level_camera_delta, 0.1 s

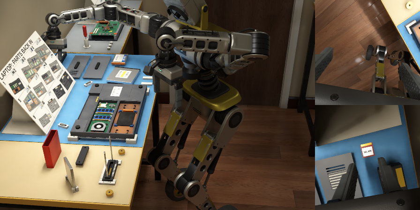R -529 985 1887, -4 96 -29, -99 0 14, 35. L 5 783 1241, 0 100 0, -57 0 82, 110. Base. Camera 1054, -2 55 83, 100 3 0

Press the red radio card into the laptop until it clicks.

R499501500500500500500 L500500500 B500500500
